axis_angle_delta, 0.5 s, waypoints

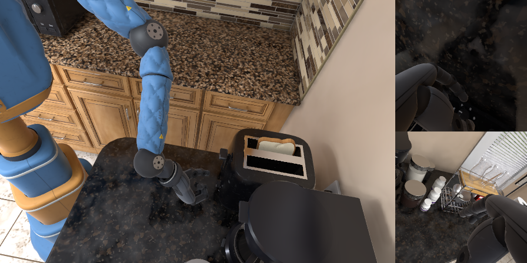R 430 43 417, 0 0 -100, 100 0 0, 96, tips 17 -13 122, 29 106 123, 6 107 125, -18 107 121. L 514 427 52, 7 92 -38, -58 34 74, 17, tips 16 -23 124, 26 -69 125, 6 -44 75, -13 -40 66. Camera 723 180 700, -45 41 -79, 58 81 8

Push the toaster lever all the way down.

right position: 0.0 0.0 0.0; rotation: 0.66 -0.73 -0.15 0.1
left position: -0.4 -0.4 0.3; rotation: -0.56 -0.83 0.00 3.8; gripper: 1.7; thumb: 0.0 0.0 0.0; index: 0.0 0.0 0.0; middle: 0.0 0.0 -0.1; ring: 0.0 0.0 0.0
